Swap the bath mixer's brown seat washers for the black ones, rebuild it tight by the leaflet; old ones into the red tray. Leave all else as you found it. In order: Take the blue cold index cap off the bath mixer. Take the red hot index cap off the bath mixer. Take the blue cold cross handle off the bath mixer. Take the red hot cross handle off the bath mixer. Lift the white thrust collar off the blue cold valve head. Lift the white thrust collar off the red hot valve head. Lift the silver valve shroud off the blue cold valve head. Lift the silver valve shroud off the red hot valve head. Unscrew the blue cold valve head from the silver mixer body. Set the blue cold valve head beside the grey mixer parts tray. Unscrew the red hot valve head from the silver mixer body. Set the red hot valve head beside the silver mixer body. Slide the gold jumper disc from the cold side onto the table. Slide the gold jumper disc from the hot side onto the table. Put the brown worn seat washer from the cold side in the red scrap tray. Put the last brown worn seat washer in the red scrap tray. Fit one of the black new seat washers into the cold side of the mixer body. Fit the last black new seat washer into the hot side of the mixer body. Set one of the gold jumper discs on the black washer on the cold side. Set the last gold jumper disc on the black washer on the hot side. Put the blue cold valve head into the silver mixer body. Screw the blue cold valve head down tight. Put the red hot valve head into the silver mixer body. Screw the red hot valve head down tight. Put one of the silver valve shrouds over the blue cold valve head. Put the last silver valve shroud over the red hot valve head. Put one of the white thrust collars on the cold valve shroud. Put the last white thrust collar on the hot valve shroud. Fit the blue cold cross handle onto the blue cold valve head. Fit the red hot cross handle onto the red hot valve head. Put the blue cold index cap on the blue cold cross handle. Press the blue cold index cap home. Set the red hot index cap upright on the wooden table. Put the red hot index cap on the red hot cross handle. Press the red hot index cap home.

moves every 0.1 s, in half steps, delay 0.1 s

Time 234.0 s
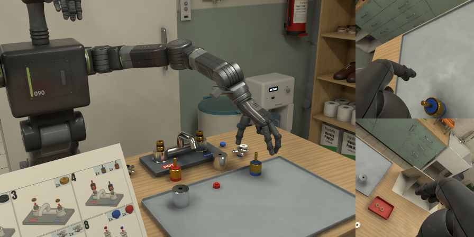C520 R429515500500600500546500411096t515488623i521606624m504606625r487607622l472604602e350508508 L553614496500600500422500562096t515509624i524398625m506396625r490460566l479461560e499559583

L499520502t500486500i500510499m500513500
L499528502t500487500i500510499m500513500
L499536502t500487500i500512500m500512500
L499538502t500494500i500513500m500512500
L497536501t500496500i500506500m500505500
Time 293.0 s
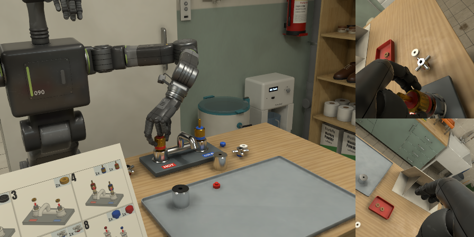C520 R429515500500600500547500411096t515488623i521606624m504606625r487607622l472604602e350507508 L481616519501600500571499571034t514477624i523428625m506428625r490458556l478458551e504561610

L494498501500418500500t501502500m500499500l500501503
L496498502500420500500m500501500r500500503l501502505
L496498502500422500500r500500502
Re501500503 L497498501500420500500r500500502l501501504e499484490
L498496499500418500500r500500502l500500502
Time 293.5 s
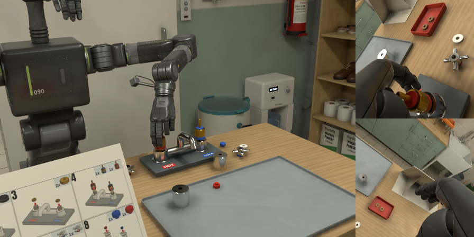C520 R429516500500600500546500411096t515488623i521606624m504606625r487607622l472604602e350507508 L480616519500600500503500600038t515480624i523427625m506427625r490460562l479460557e504558617

L498496499498410499500r500500502
L498496499499404497500r500500502l500500501e496482433
L498498499501396498500
L498498499501388498500e484480394
L497500501500386500500
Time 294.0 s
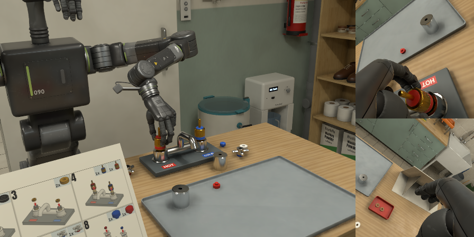C520 R429515500500600500546500411096t515488623i521606624m504606625r487607622l472604602e350507508 L481615519500600500430500571038t515480624i523427625m506427625r490460566l479461560e503553604

L497498501501386498500t500497500i500503500m500503500e470486392
L497498501503386499500t500491500i500509500m500509500e461484395
L496496502503396499500t500489500i500512500m500512500
L494496501503430499500t500495500i500503500m500504500
L494498501502478501500t502489497i499505498m500504497r500500499l500500499
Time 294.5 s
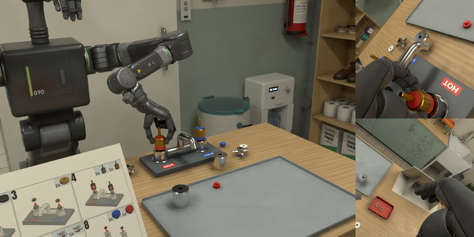C520 R429515499500600500547500411096t515488623i521606624m504606625r487607622l472604602e350507508 L481615518500600499402500481029t514476625i524432626m506433626r490460566l479461560e496551578

L496500502502540501500t504477492i498510496m500509495r500500497l501500497e511490524
L498498503502590501500t504475491i498513495m500512494
L496498502500614500500t502480494i498511497m500509497r500500497l501499497
L497496501500616500500t501480494i498512497m500509497r500500497e533504603
L497496501500616500500t501477492i498514496m500511496l500500498
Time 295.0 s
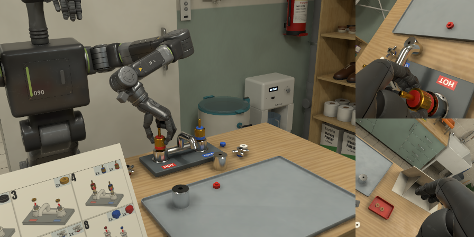C520 R429515500500600500546500411096t515488623i521606624m504606625r487607622l472604602e350507509 L481616519500600500402500520026t516473624i524431625m506433625r490460563l479460557e500550587

L494498501500614500500t501474491i498516496m499512495r500500497l500500498
L494496501499610502500t502473490i498516495m499513495l500500498e512522601
L494496501499602502500r500499497l500499498
L494498501499592502500i498517495l500499498
L493498503499584502500
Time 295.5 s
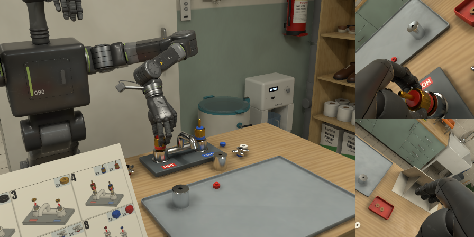C520 R429516500500600500546500411096t515488623i521606624m504606625r487607622l472604602e350507508 L481616519501600501462499593026t515473624i524431625m505433625r490459558l479460553e504554612

L493496503501578503500t502474490r499499499l500499498
L494496501501578503500
L494496501501578503500
L492496502499578502500r500499499
L492496502500586500500
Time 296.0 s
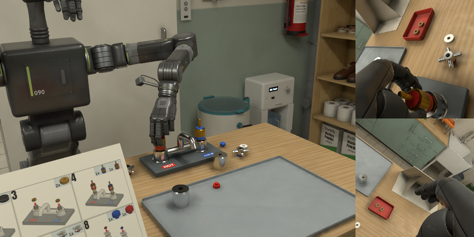C520 R429516499500600500546500411096t515488623i521606624m504606625r487607622l472604602e350507508 L481616518501600500532499595026t514473624i524431625m505433625r490458557l478458551e504557616

L493496503502598501500e501522441
L493496503503608502500
L493496503502614504500
L492496502501590503500t502486496i499508498m501507497
Lt500499500i500499500m500499500
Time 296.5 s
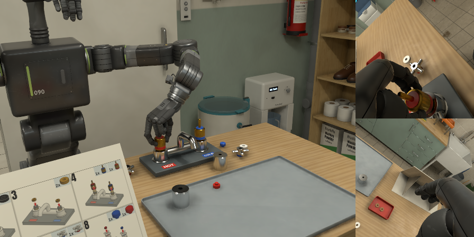C520 R429516499500600500546500411096t515488623i521606624m504606625r487607622l472604602e350507508 L481616518501600500593499537026t513474624i524432625m505433625r490457556l478458551e504562601

L492496504503486499500t500499500i500498500
L495496504503430499500t500500499i500497500m499497500e509492559
L497496505500400500500t501500499i500497500m500497500
L496496502499398502500t501501500i500497500m500497500e506486583
L496496499499402502500t501502500m500497500
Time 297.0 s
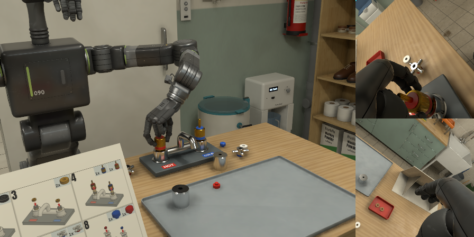C520 R429516500500600500546500411096t515488623i521606624m504606625r487607622l472604602e350507508 L481616519501600500583499556032t513477623i524429625m505429625r490457556l478458551e504561606

L497496498499410502500e500480548
L496498499499418502500t501502500r500502502l500501501
L497498501500422500500m501500500r500502506l501502505
L497498501500422500500t501501501i500499500r500500505l500502504
Re503500499 L497498501500422500500m501500500r500500503l500500504e502508494
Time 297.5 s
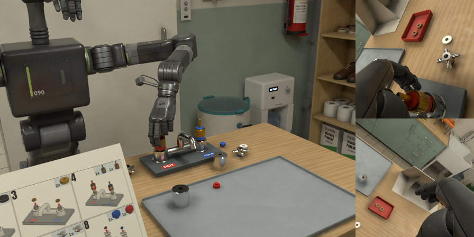C520 R429516499500600500546500411096t515488623i521606624m504606625r487607622l472604602e350507508 L480616519500600500520500598037t514479624i524428625m505427625r490459559l478459552e504558617

L497496501500418500500r500500502l500501504e502524479
L498496499501406498500r500500502l501501504e505528460
L498498499499398497500r500500502
L498496499499392497500r500500502
L498498499501394498500t500497500i500502500m501502500r500501503l500500501e488490399
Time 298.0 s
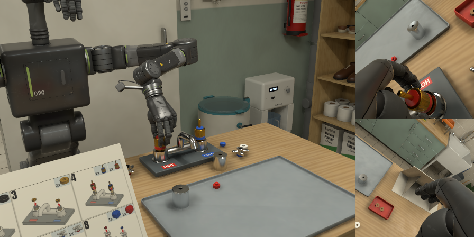C520 R429515500500600500546500411096t515488623i521606624m504606625r487607622l472604602e350508508 L480616519500600500445500584038t515480624i524427625m506426625r490459563l479461559e504561609

L498496499501426498500t500491500i500507500m501508500
L497498501501464498500t500488500i500511500m500511500
Lt500490500i500511500m500499500
Lt502490497i499503499m499505498r500500499l501500499
Lt503478492i498508497m499511495r500500497l501500497
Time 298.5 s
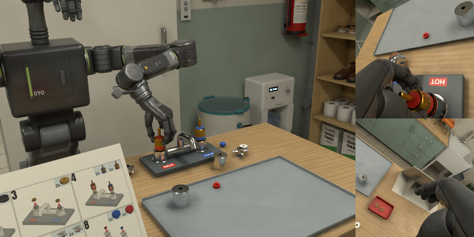C520 R429516499500600500546500411096t515488623i521606624m504606625r487607622l472604602e350508508 L481615518500600499410501544029t514474626i525432626m507429626r490460566l478461560e503560594

Lt504470488i497514495m499516494
Lt503472489r500500497l501500497
L499498502500522500500t503471489i497517495m500517494r500500497l501500497
L499498502502560501500r500500497
L498498503502588501500m500516494r500500497l500500498e512504587
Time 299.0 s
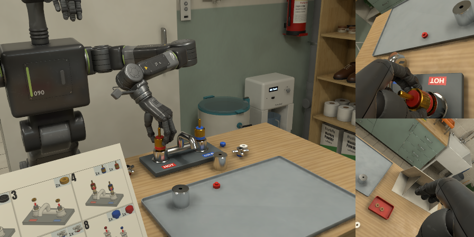C520 R429516499500600500546500411096t515488623i521606624m504606625r487607622l472604602e350508508 L480616518500600500413500549026t515472624i524431625m505431625r490460562l479461556e503560596

L496498502500600500500r500500497l500500498
L496498502499600502500
L494498501499594502500r500499498l500499498
L494498501499590502500
L494498501499586502500e498498521
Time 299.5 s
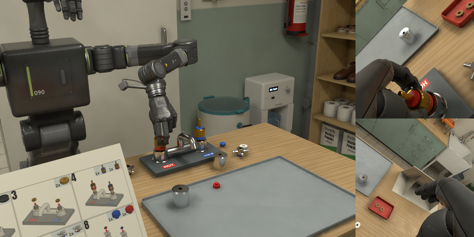C520 R429516500500600500546500411096t515488623i521606624m504606625r487607622l472604602e350507508 L481616519500600501475500597026t515472624i523431625m505431625r490460558l479461553e504562615

L494498501499584502500t502470488r499499499l500499499
L494498501500584500500
L494498501500584500500
L494498501500586500500r500498499l500499500e501522458
L494498501500592500500
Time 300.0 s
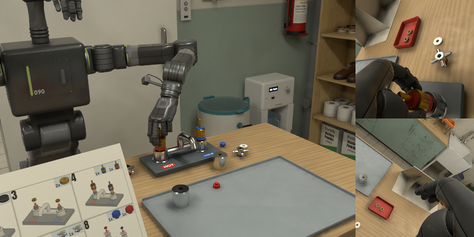C520 R429516500500600500546500411096t515488623i521606624m504606625r487607622l472604602e350507508 L481616519501600500548500588026t513473624i523432625m505431625r490459557l478459551e504563615

L494498501502600501500
L494498501502602501500
L494496501500586500500t503480494i499509497m501509497
Lt501496500i500501500m500501500e492498457
L494496501501496498500t500499500i500498500m500499500
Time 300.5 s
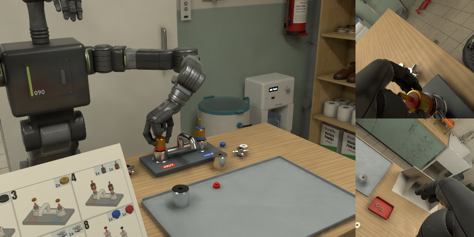C520 R429516499500600500546500411096t515488623i521606624m504606625r487607622l472604602e350507508 L481616518500600499597501525026t512474624i523433625m505432625r490457556l478458551e503568597

L494498501501442498500t500500499i500497500m500498500
L496500502501408498500t500499499i500497500m500497500
L498498503501394498500t501500499i500497500m500496500e508486586
L499496502500394500500t504499500i500503500m501504500r500503510l501503509
L497496501498404499500i500509500m501511500
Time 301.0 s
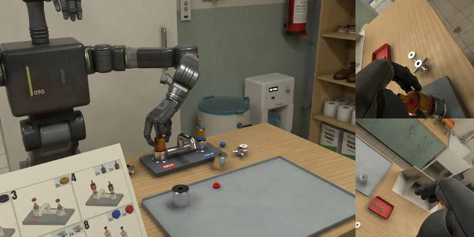C520 R429515500500600500546500411096t515488623i521606624m504606625r487607622l472604602e350507508 L481616519501600501575499566033t512477624i523430625m505429625r490457556l478458551e504566608

L497496501498414499500i500506500m501503500
L500496500498432499500t502487498i499502499m500504498r500499501l500499500
L502498501498460499500t503475493i498506497m499509495r500500497l501500497
L502498501498500499500t503471490i498511496m499514494r500500497l501500497
L502496501498544499500t501477492i499511496m499513494r500500497l501500497
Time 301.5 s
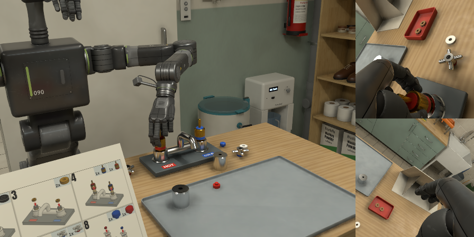C520 R428516500500600500546500411096t515488623i521606624m504606625r487607622l472604602e350507508 L480616519500600500519500598027t516473624i523433625m507430626r490460564l479461558e504564617

L501496498500572500500t500475491i499513496m499515494r500500497
L501496498500590500500t499476491l500500498e501522455
L501496498500604500500i498511496r500500497l500500498
L499496497498612499500i498511497m500514495l500499498
L498496496498616499500t498477492i498510497m500513495l500500498
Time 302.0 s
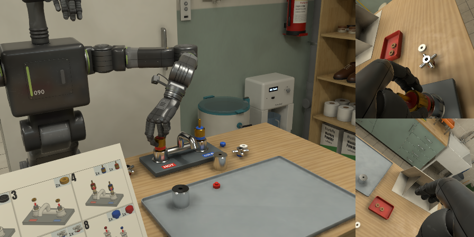C520 R429515500500600500546500411096t515488623i521606624m504606625r487607622l472604602e350507508 L480616519500600501572499570024t517472623i524434624m505431625r490460560l479461554e505568610

L498494496499588502500t499488497i499505499m500506498l501500500
L495494497499540502500t500499500i501500500m500499500r500500501l500501501
L495496497500480500500t499500500i500499500
L496496499498428499500t499500500i500498500m500498500l500500501
L496496499498400499500t499500499i500498500m500497500
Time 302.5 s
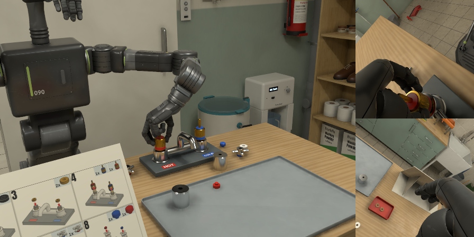C520 R429516499500600500546500411096t515488623i521606624m504606625r487607622l472604602e350507508 L481616519500600500597500526028t519475624i525433625m505430625r490460559l479461554e503570598

L496496502500394500500t500501499i500497500m500496500
L496496499500398500500m500498500e503482569
L496496499497406501500m500501500
L496496499497414501500t499502500i500499500m500501500r500500502l500500502
L497498501500416500500
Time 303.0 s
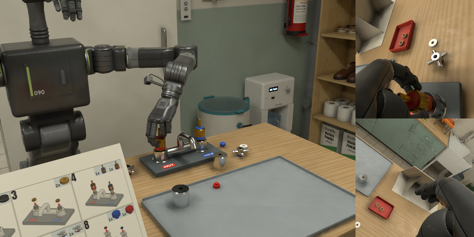C520 R429516500500600500546500411096t515488623i521606624m504606625r487607622l472604602e350508508 L481616518501600500542499591033t517477623i524429625m505427625r490460560l479461554e504567615

L497498501500416500500t498502501i500499501r500500502l500500503
L497496501500414500500i499498501m501499501r500500502
L497498501500408500500m501500500r500500502
L498498499500400500500r500500502l501500501
L498498499501392498500
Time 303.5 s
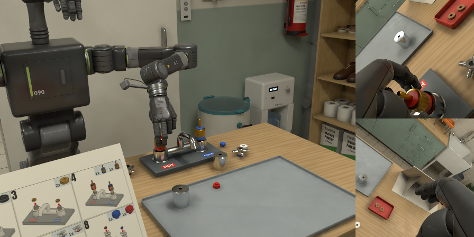C520 R429515500500600500546500411096t515488623i521606624m504606625r487607622l472604602e350508508 L480616519500600500467500594037t516479624i524427626m506426625r490460563l478461558e505567614

L498498499501386498500l500500501
L498498499501384498500e482502388
L497498501501386498500t500499500i500503500m500501500r500500502l500500501e474486390
L496498502503386499500t500493500i500508500m500507500e466460394
L496498502503388499500t499488500i500513500m500511500e463442407
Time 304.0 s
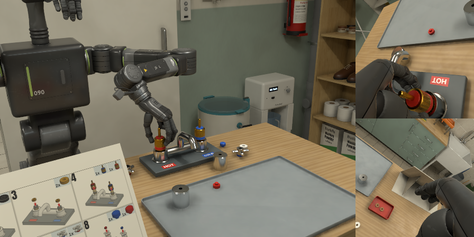C520 R429515499500600500546500411096t515488623i521606624m504606625r487607622l472604602e350507508 L481616518499600499403500525036t516479624i523428626m506427625r490460565l479461559e502567590

L499496502504418498500i500500499m500508500e469446434
L496496502503462499500t501493498i499505498m500502498r500500499e482464469
L495496504502522501500t503481493i498511496m499507495r500500497l500500498e500454512
L498498503502574501500t503480493i498513497m499509496l501500497e514454548
L498496503500604500500t502482494m500509497r500500497
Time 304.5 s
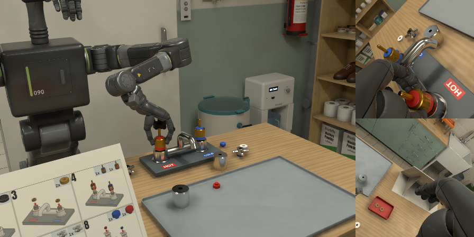C520 R429516499500600500546500411096t515488623i521606624m504606625r487607622l472604602e350507508 L480616518500600499403500476027t515473624i524431626m506431625r490460565l479461559e497555578

L498496503500612500500t501479493i498514496m500509497r500500497l501499497
L496496502500614500500t501476492i498516496m500511496r500500497
L497496501500616500500t501473490i498517495m500512495r500500497l500500498
L497496501500612500500r500500497l500500498
L494496501500606500500l500500498
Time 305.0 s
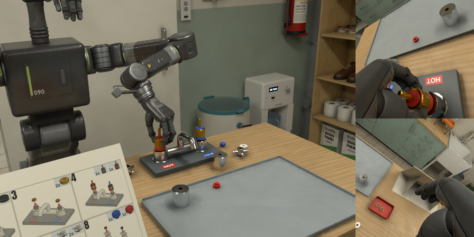C520 R429516500500600500546500411096t515488623i521606624m504606625r487607622l472604602e350507508 L481616519500600500425500566026t516472624i524431626m506432625r491460560l479460555e503554601

L494494501497578501500r499499498l500499498e504510560
L493494500497542501500
L491494499t496475491i497518495l500499499
Lt494475491r500499499l500499499
hold
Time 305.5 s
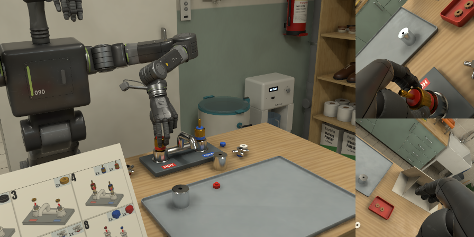C520 R429516499500600500546500411096t515488623i521606624m504606625r487607622l472604602e350507508 L481616519501600500470500595025t521472624i524430626m505433624r490460557l479459552e504557614

L491494499499510502500
L491496499499534502500t493474490r500498499
L491496499499552502500
L491494499500540500500
Lt491474490i500518495
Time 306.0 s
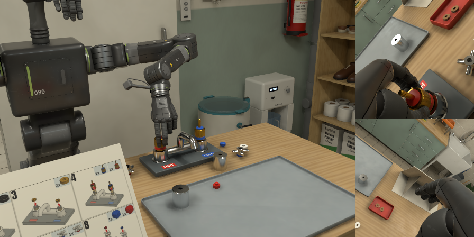C520 R429515500500600500546500411096t515488623i521606624m504606625r487607622l472604602e350507508 L481616519501600500488500599025t521472624i522430626m505433624r490457556l478459551e504558617

hold
Lt489474490m501511496
hold
L497496501500520500500i497514496
L497496501502546501500
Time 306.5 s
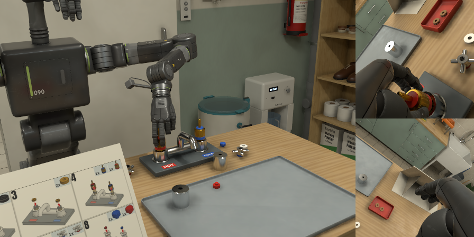C520 R428515500500600500546500411096t515488623i521606624m504606625r487607622l472604602e350507508 L481616518501600500495500600025t518472624i525433625m505432625r490457556l478459551e504558617

L497496501500548500500
L500496500499528502500t489475490m501514495
hold
L502496501
Lt487474489i499512496
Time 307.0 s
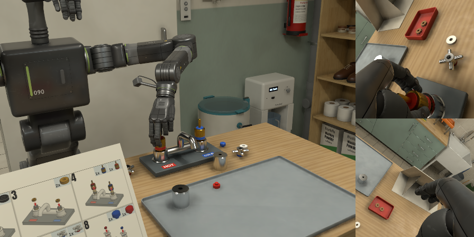C520 R428515500500600500546500411096t515488623i521606624m504606625r487607622l472604602e350507508 L480616518499600500520500598024t520472624i523434625m505431625r490457556l478459551e504559617

L502496501501508498500
L504496501501536498500
L506496499501564498500t487475489i499509497
L506496499498568499500e501520472
L504494498497544501500
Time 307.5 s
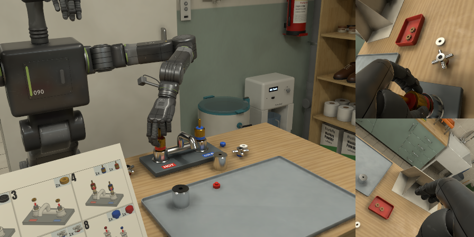C520 R428515500500600500546500411096t515488623i521606624m504606625r487607622l472604602e350507508 L480616519500600501541499591022t519471623i524436624m505431625r490457556l478459551e504559615

hold
L507494493t487478490i499504499m501516493
hold
hold
L507494493501520498500
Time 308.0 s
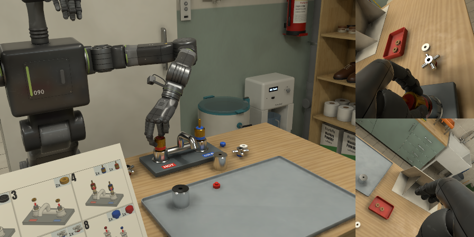C520 R428515500500600499547500411096t515488623i521606624m504606625r487607622l472604602e350507508 L479616520499600500558501582019t519469623i523439624m507431625r490457556l478459551e504562614

L507494493499546497500
L508494491498546499500
L509492489498524499500t499478492i499506498m498512496
Li499506498
hold
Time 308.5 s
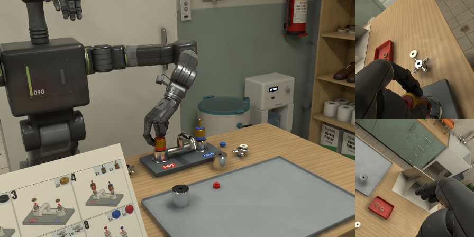C520 R428515500500600499547500411096t515488623i521606624m504606625r487607622l472604602e350507508 L479617520499600500576500565015t520466622i523441623m508432624r490457556l478459551e504563609

Lt496481492m499513495
Lt497485495i499507498m499512497
Lt499496499i500502500m500503500
L507494490498496499500t500501500i500499500m500499500
Lt499501500i500498500m500498500
L505490492t498501499i499498499m500498499
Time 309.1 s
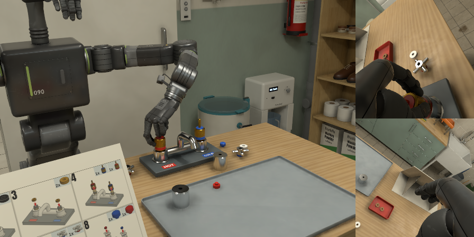C520 R428515500500600500546500411096t515488623i521606624m504606625r487607622l472604602e350507508 L480616519500600500576500564018t525468623i524439624m507430625r490457556l478459551e505563609

L504478493t497501499i499498499m500498499
L503458495501498498500t495508500i499493500m500494500r500501502l500501501
L505436496501494498500t491511501i500490501m499494501r500503503l501503503
L508426498500490500500t490510501i500491501r500502506l500502505
L516438498500482500500t495511501i500490501m500493500r500501504
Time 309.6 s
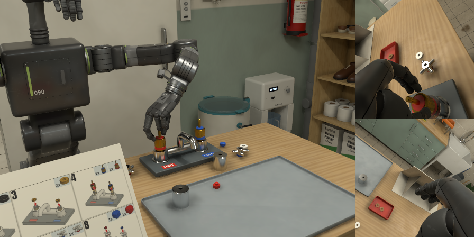C520 R429516499500600500546500411096t515488623i521606624m504606625r487607622l472604602e350507508 L481609518500600500575500566035t520477623i523430624m507424625r490459558l478460552e504561608

L527458496500474500500i500493501l500500502e500482512
L535480494500466500500m500497500r500500502l501500502
L538496494500464500500
L539502492501462498500r500500502
L539500492501460498500r500500502l500500502
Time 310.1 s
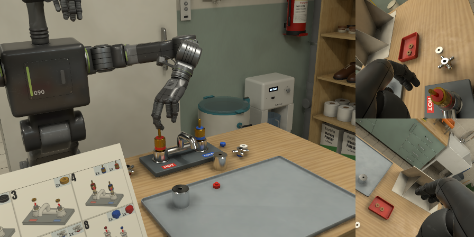C520 R429516500500600500546500411096t515488623i521606624m504606625r487607622l472604602e350507508 L488600517500600500557501582054t515487624i524419626m506418625r490460563l479461557e504558612

L539500492500460500500r500500502
L539500492498462499500r500500502
L539500492498462499500
L539500492500462500500
L540502493500462500500e501494506
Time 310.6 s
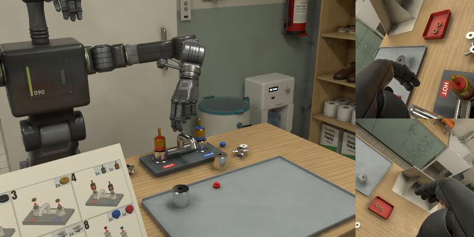C520 R429516500500600500546500411096t515488623i521606624m504606625r487607622l472604602e350507508 L499601515500600500526500597054t515488624i524419626m506418625r490460566l479461559e504558615

L539502492501462498500e499492502
L540500493499462497500e498494499
L539500492499462497500e499494497
L539500492500462500500
L539500492500462500500
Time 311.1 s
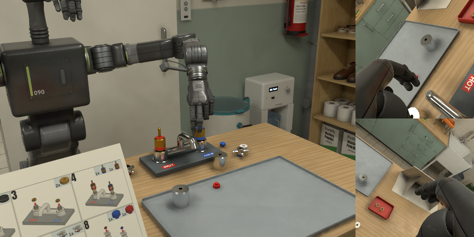C520 R429516500500600500546500411096t515488623i521606624m504606625r487607622l472604602e350507508 L511602513500600500491500600054t515488624i524419626m506418625r490460566l479461559e504556615

L539500492500462500500
L538500494501462498500
L539500492499462497500
L539504492499462497500
L533518493500466500500
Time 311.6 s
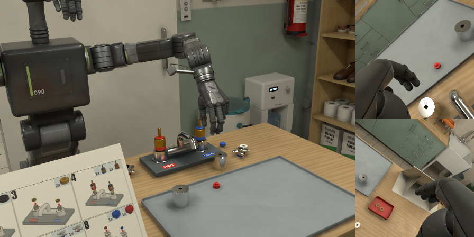C520 R429516500500600500546500411096t515488623i521606624m504606625r487607622l472604602e350507508 L522603511500600500458500591054t515488624i524419626m506418625r490460566l479461559e504555611

L527536496500472500500
L518558498500482500500e502510487
L510566499501490498500e500514488
L503556499e501514491
L497538501
